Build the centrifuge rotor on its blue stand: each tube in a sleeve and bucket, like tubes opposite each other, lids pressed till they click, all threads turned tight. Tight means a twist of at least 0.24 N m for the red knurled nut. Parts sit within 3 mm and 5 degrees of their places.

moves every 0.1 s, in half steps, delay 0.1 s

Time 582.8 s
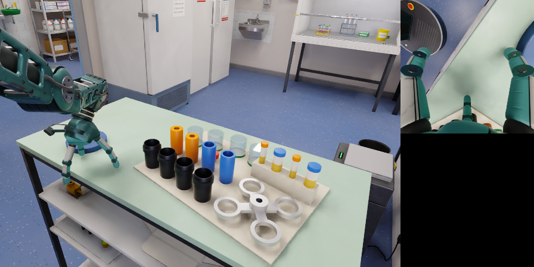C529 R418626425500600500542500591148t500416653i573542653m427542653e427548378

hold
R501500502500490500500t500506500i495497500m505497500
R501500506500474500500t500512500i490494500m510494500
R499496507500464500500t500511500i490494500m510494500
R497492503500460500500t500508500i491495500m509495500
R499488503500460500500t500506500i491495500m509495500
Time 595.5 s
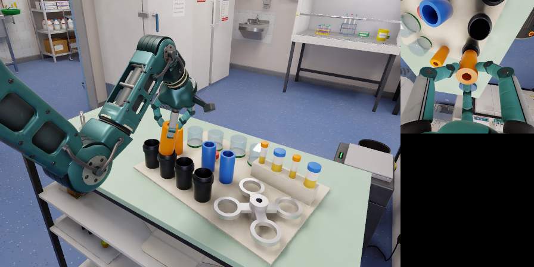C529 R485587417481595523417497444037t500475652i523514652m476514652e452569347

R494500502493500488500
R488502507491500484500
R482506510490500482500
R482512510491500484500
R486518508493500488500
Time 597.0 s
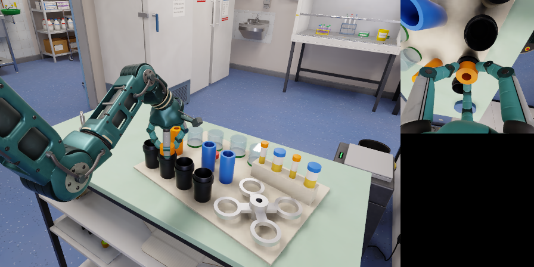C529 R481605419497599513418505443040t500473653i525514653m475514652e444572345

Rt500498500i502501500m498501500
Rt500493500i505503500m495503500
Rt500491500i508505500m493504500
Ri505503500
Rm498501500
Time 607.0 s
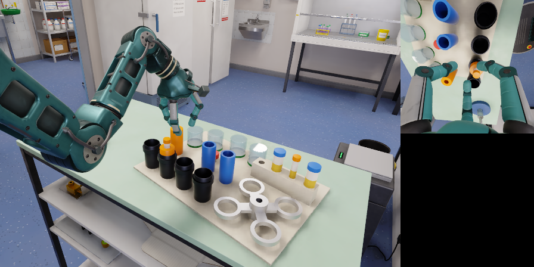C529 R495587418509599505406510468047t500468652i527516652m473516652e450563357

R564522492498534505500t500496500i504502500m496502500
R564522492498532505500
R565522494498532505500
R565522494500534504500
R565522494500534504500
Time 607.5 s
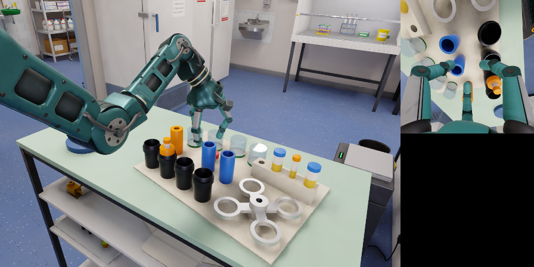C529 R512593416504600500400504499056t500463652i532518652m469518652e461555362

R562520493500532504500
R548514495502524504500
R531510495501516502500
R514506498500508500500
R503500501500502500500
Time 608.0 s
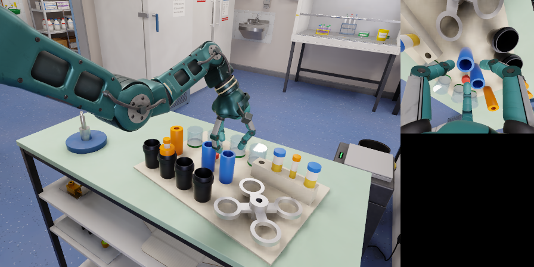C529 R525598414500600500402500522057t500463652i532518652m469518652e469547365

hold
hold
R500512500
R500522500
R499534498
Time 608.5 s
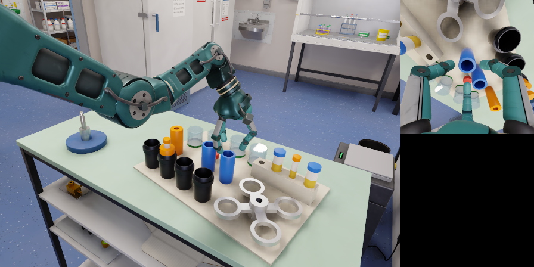C529 R525599414500600500402500522057t500463652i532518652m469518652e469547365

R500540500
R500534500
R500520500502498499500t500502500i498499500m502499500
Rt500508500i493496500m507496500
R500502500500502500500t500512500i490494500m510494500
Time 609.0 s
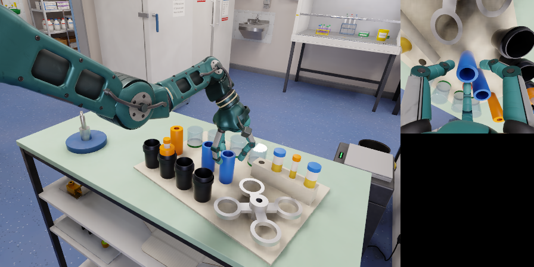C529 R525607414500600500402500521054t500465652i531518652m470518652e469548365

Rt500508500i493496500m507496500
Rt500503499i495497498m505497498
Rt500507497i490494496m510494496
Rt500511495i485491493m515491493
hold
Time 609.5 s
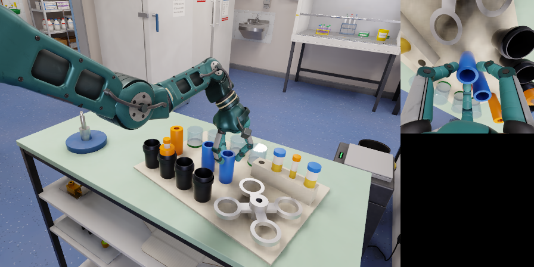C529 R525607414500600500403500522039t500472652i524514652m476514652e469547365

Rm514492494
R500496500t500511496i485491493
R500484500m515491493
R500468500
R498444496
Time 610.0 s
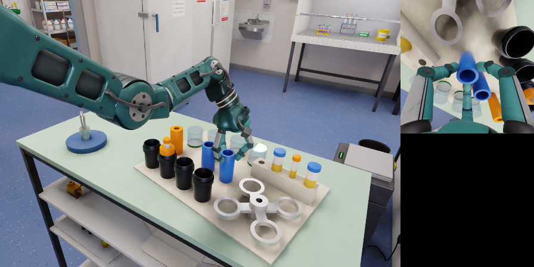C529 R525605414500600500403500522038t500473652i524514652m476514652e469547365

R495422493
R487414486500496500500
R476420475500494500500
R464442461498492501500
R452462449499488503500
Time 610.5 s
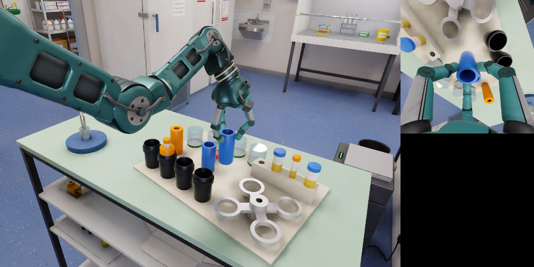C529 R522585410501600501402500520038t500473652i524514652m476514652e467551363

R443482440499486503500
R442494436499486503500
R457504451498488501500
R475510472498492501500
R488510488
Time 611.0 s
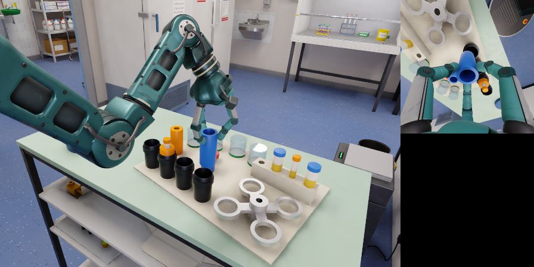C529 R509582396500600501400500508038t500473652i524514652m476514652e459563353

hold
R500502500
hold
hold
hold
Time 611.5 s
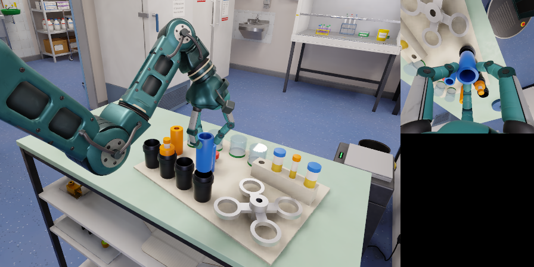C529 R508583395499600500400499507038t500473652i524514652m476514652e459563353

R505506491512500508500
R509514485523500514500
R509518481524500511500
R506516484519500509500
R503512492
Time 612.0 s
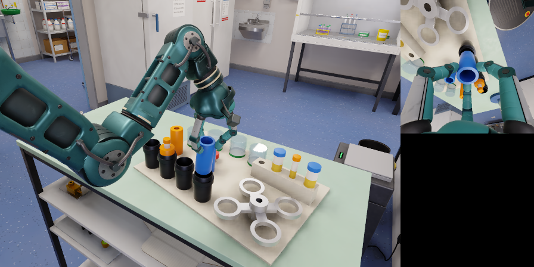C529 R509586392492599514401491506038t500473652i524514652m476514652e460567345

R501506497503500501500
R502502495
R505500491
R501502497494500496500
R496502506489500494500
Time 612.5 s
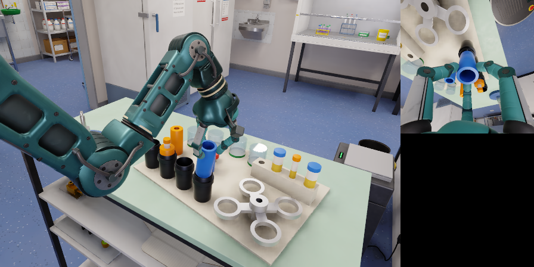C529 R510587391491598517401489506038t500473652i524514652m476514652e460567344

R492504512483500492500
R492506517483500490500
R490512517483500492500
R493518514487500495500
R497526508494500496500
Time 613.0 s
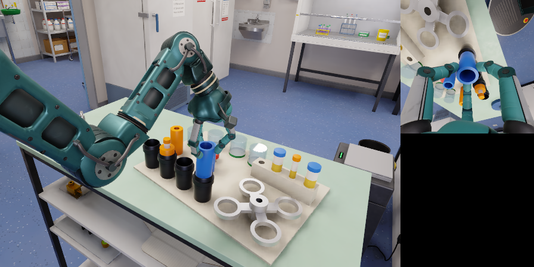C529 R508590394498600502400497507038t500473652i524514652m476514652e457566349

R499536503
R498554501
R498564501i485490493
R500554500
R500536500t500508497i488492495m511493495
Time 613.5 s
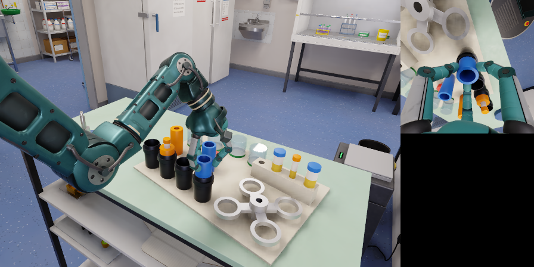C529 R508603395499600500400499507038t500473652i524514652m476514652e454569346

R500518500500498500500t500503499i496497499m504498499
Rt500499500i501500500m499500500
R500502500500498500500t500499500i501501500
Rt500498500i501501500m499501500
R500500500t500498500i502501500m498501500
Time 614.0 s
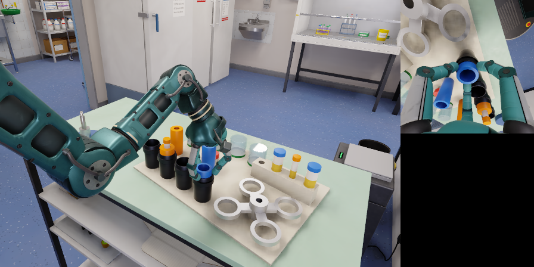C529 R508606395499600500400499506042t500471652i526515652m475515652e454569345

Rt500494500i505503500m495503500
Rt500493500i506503500m494504500
Rt500495500
R500498500i502501500
R500486500
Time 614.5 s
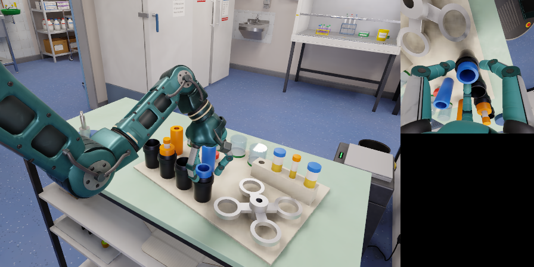C529 R508606395499600500400499506057t500464652i532518653m469518652e454569345

R500472500
R506458498
R515450494500498500500t500499500
R531458486500496500500
R550474479500496500500t500499500i501501500m499501500
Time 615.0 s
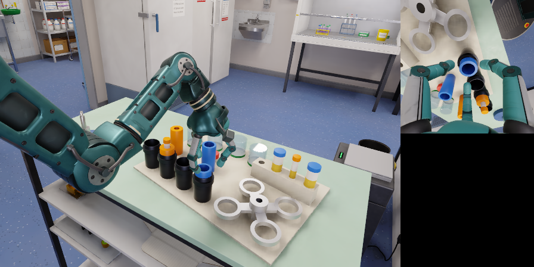C529 R510596394499600501400499505058t500463652i532518653m468519652e457567347

R568496471500494500500
R579514466499490498500
R583526464499490498500
R583532464499492498500
R577538467501492497500
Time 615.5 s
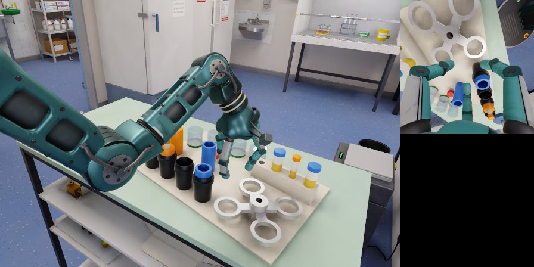C529 R530598385499600500400499497060t500462652i533519653m467519652e468564344

R566546471501492497500
R546544480
R524536490
R507522497
hold
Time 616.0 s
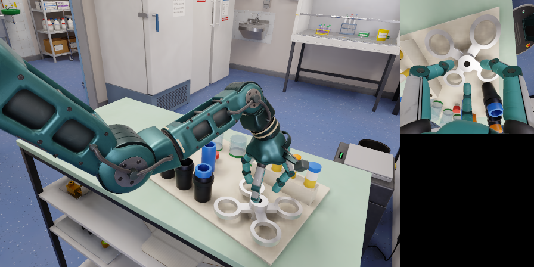C529 R543609380500600500400500493060t500462652i533519653m467519652e472562341

R497500499500498500500
hold
R500500500
R500502500
R500510500
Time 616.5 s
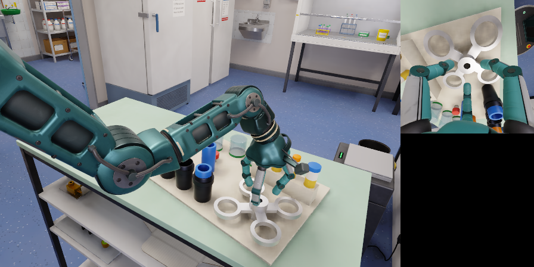C529 R543609379500600500400500492060t500462652i533519653m467519652e472563341

R500520500
R500530500
R500538500
R500534500
R500522500500498500500t500501500i498499500m502499500
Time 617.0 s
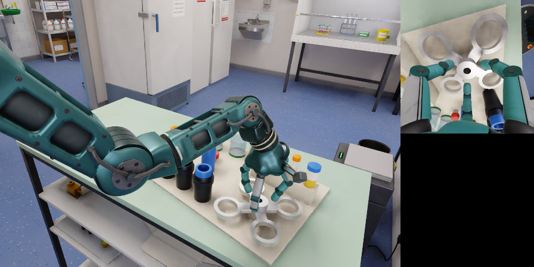C529 R543617379500600500400500492060t500462652i533519653m467519652e471563340

R500510500t500507500i493496500m507496500
R500504500502502499500t500511500i489494500m510494500
Rt500511500m510494500
Rt500505498i490494496m508495497
Rt500513494i481489490m518490491
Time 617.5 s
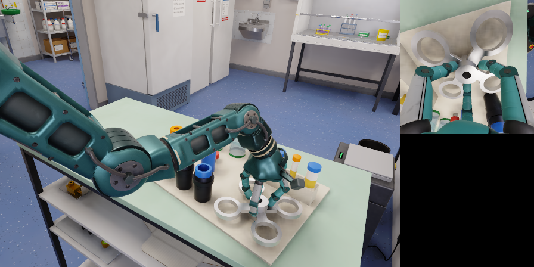C529 R542618379500600501400500493046t500469653i528516654m473515653e471563340

Rt500521490i472484484m526485485
Rt500522491i476486488m524486487
Ri480488490m520488489
R502498499t500522490i477486488m522487487
R502484499t500524490i476485487m524485486
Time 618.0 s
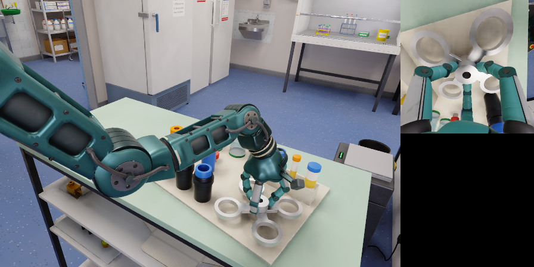C529 R542619380500600501400500492038t500470651i524514651m478512650e471563340

R502466499t500524489i476485486m524485485
R503434501i475484486m524485485
R498406501t500524489i475484486m523485485
R486394508499496498500i475484486m523484485
R472402516500492500500i476484486m523484485
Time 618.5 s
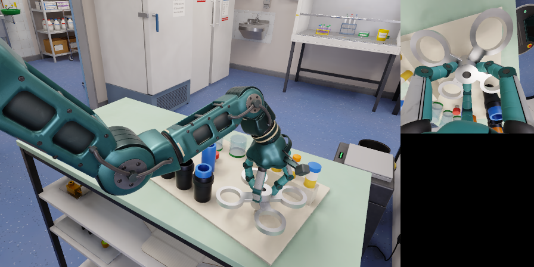C529 R543604380500600501400500492038t500470651i524514651m479512650e472562342

R452420530500486500500i476484486m523484485
R432438540498480501500i476484486m523484485
R417456549498476501500i476483486m523483485
R412470553500474500500i476483487m523483486
R408480553501474502500i476483487m522483486
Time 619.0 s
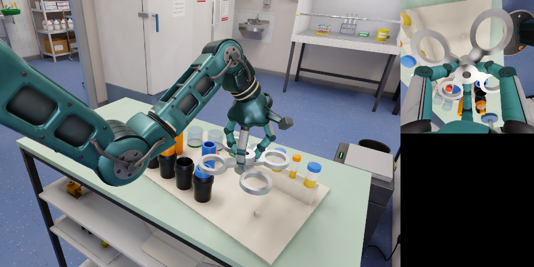C529 R526587390501600500403501476038t500470651i524514651m479512650e466563347

R408486553501474502500i476483487m522483486
R408490555501474502500i476483486m522483485
R410492554500474500500i477483486m522482485
R410490554500474500500i477482486m522482485
R409490552501472502500i477482486m522482485
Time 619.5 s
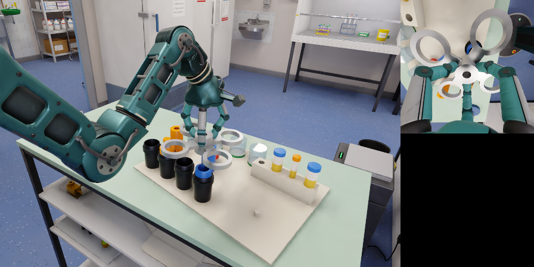C529 R501585404501600500412501453038t500470651i524514651m479512650e455566352

R409490552501472502500i477482486m522482485
R409492552500474500500t500525489i477482487m522482486
R409490552500474500500i477482487m522481486
R409490552501474502500i477482486m522481485
R410490554501474502500t500525488i478482486m521481485
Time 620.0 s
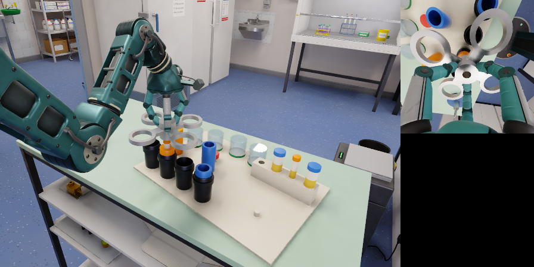C529 R477583419501600500427501432038t500471651i524514651m479512650e444565358

R412490553500474500500i478482487m521481485
R411490552500474500500i478482487m521481485
R411490552503474501500i478482487m521481485
R409488552503474501500i478482487m521481485
R409490552501474502500i478482487m521481485
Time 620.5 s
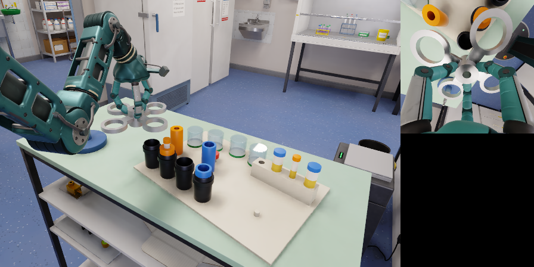C529 R452582434500600501446501416038t500471651i524514651m479512650e434560366

R411490552500474500500t500526488i479482487m521481485
R412490553502474499500i479482487m521481485
R410488554503474501500i479482488m521480485
R409490552501474502500i479482488m521480485
R411492552501474502500i479482488m521480485
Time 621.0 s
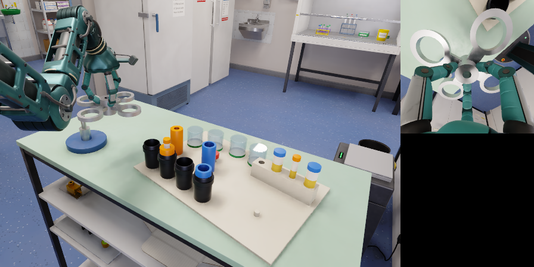C529 R427580449500600500468500405038t500471651i524514651m479512650e424552375

R411494552503474501500t500526487i479482488m521480485
R415502550503474501500i479481488m521480485
R420510546502476499500i479481488m520480485
R444516533502484499500i480481488m520480485
R470520517503492501500t500526488i480481488m520480485
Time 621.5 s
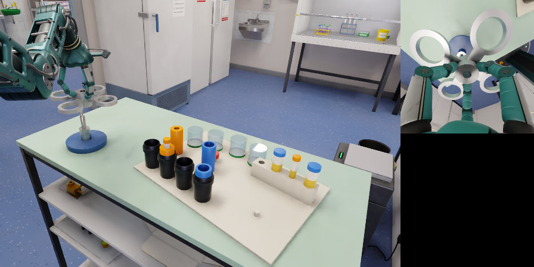C529 R404582462500600500491500400038t500471651i524514652m479512650e414540382

R492514506t500525488i480481488m520480485
Ri480481488m520480485
Rt500526487i480481488m520480485
Ri480481488m520480485
Ri480481488m520480485
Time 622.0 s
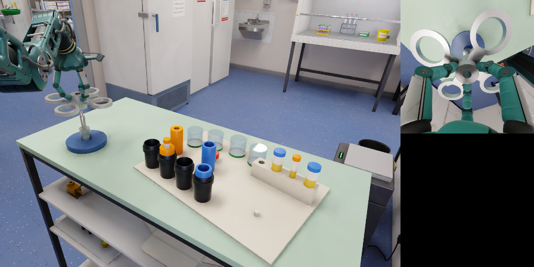C529 R402585464500600501494501400038t500471651i524514652m479512650e414540382

Ri480481488m520480485
Ri481481488m520479485
R501494497t500526488i481481489m520479486
Ri481481489m519479486
Ri481481489m519479486
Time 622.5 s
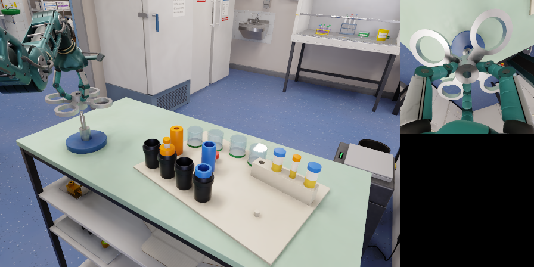C529 R402585464500600501493501400038t500471651i524514652m479512650e414540382

Ri481481488m519479485
Rt500526487i481481488m519479485
R499500498499500498500i481481488m519479485
R499506498498500494500i481481489m519479486
R499512498498500494500i482481489m519479486
R500516500i482481489m519479486
